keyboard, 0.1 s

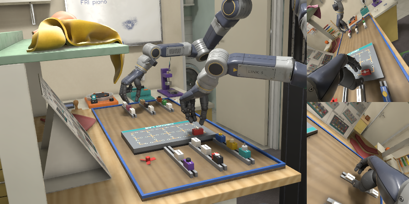R -119 338 1412, 0 100 0, -95 0 -32, 26, tips 15 26 125, 24 68 126, 6 67 125, -10 40 66, -22 39 59. L 129 335 1047, 1 100 2, 58 1 -82, 25, tips 15 -27 124, 23 -67 125, 6 -67 125, -10 -41 62, -22 -40 55. Base. Camera 424, -2 24 97, 100 6 0

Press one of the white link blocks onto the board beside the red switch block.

L> a2 s6 q8 ring 0 0 2
